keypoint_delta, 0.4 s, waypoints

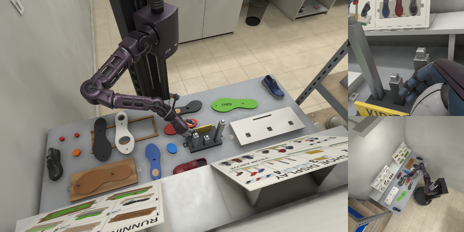R 60 738 410, 72 66 20, 27 0 -96, 26, tips 13 20 104, 18 58 105, 3 59 105, -10 59 102, -24 61 92. Base. Camera 1640, -4 84 54, 100 4 0

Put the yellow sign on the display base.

R540535511497502503499502494t500500500i500500500m500500500r500501500l500500500 B500500500
